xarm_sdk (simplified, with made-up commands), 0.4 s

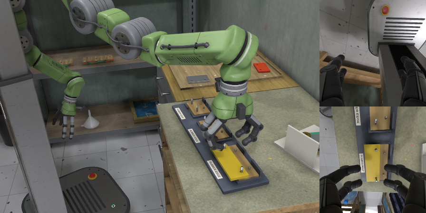R 248 -761 950, 0 0 -100, 95 -31 0, 47, tips 18 -32 131, 18 32 131, -18 32 131, -18 -32 131. L 59 188 552, -42 0 -91, 0 -100 0, 126, tips 18 74 147, 18 -74 147, -18 -74 147, -18 74 147. Base. Camera -245 -1261 1465, 44 74 -50, 84 -54 -5
right.set_servo_cartesian([248.2, -761.1, 949.7, 180.0, -0.2, 72.0])
right.set_gripper_position(319)
right.move_thumb(18.3, -31.8, 131.0)
right.move_index(18.4, 31.6, 130.9)
right.move_middle(-18.4, 31.6, 130.7)
right.move_ring(-18.4, -31.9, 130.9)
left.set_servo_cartesian([58.7, 188.4, 552.2, -179.9, 24.9, 0.0])
left.set_gripper_position(850)
left.move_thumb(18.4, 74.0, 146.6)
left.move_index(18.4, -74.1, 146.5)
left.move_middle(-18.4, -74.1, 146.5)
left.move_ring(-18.4, 74.1, 146.5)
base.move(0.0, 0.0, 0.0)

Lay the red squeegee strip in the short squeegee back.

right.set_servo_cartesian([247.3, -761.5, 953.5, 180.0, -0.2, 72.0])
right.move_thumb(18.2, -31.8, 130.8)
right.move_index(18.4, 31.4, 130.7)
right.move_middle(-18.4, 31.4, 130.5)
right.move_ring(-18.4, -31.8, 130.7)
left.set_servo_cartesian([58.9, 188.4, 552.2, -180.0, 24.9, 0.0])
base.move(-0.1, -0.1, 0.0)
